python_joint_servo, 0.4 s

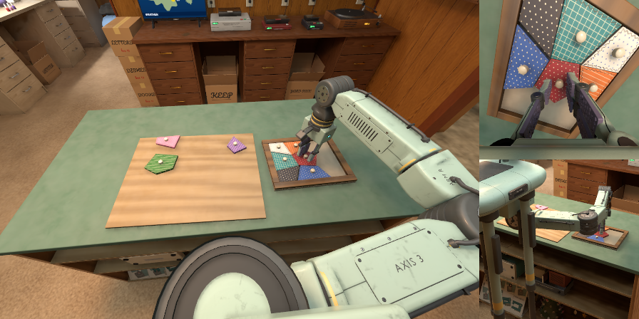R joints 86 94 -86 102 95 -93 80, 643 -288 40, 0 -1 -100, 90 45 0, 26. Torso joints 618. Base. Head -5 51. Camera 232 -7 542, 63 -6 -78, -9 -100 0
arm.servo_j([1.495, 1.648, -1.508, 1.778, 1.654, -1.617, 1.397])
arm.gripper.move(0.026)
torso.move(0.618)
base.move(0.000, 0.000, 0.000)
head.move(-0.088, 0.889)

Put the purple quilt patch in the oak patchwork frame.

arm.servo_j([1.476, 1.693, -1.465, 1.770, 1.715, -1.647, 1.364])
arm.gripper.move(0.030)
head.move(-0.088, 0.888)
